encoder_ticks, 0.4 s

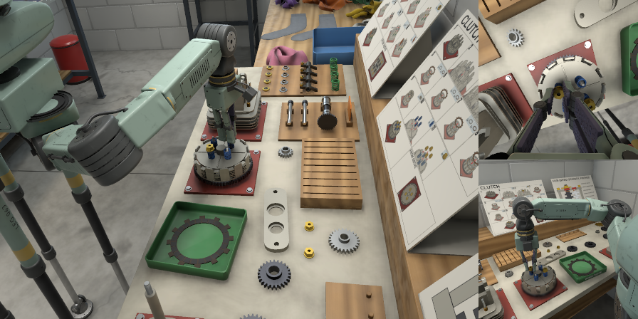R joints 45 111 -73 113 -64 96 94, 620 122 113, 0 0 -100, -35 -94 0, 16. Torso joints 594. Base. Camera 831 -716 691, -18 77 -61, 98 16 -9
2556,3313,1221,3334,1322,3145,3114,16,594,0,0,2048

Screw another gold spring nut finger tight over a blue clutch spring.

2557,3313,1222,3332,1323,3147,3112,31,594,0,0,2048
